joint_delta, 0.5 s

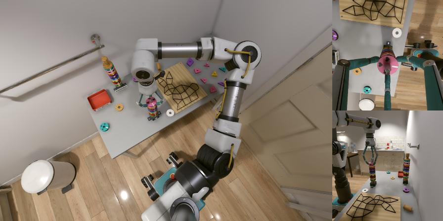R joints 139 53 -114 110 -66 91 82, 464 -197 989, -1 0 -100, -87 50 0, 49, tips 0 -30 199, 27 16 199, -27 16 199. Torso joints 226. Camera 162 -43 1721, 27 -23 -93, -64 -77 0

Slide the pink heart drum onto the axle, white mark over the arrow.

R495501498503495495502486t500500500i498498500m502499500
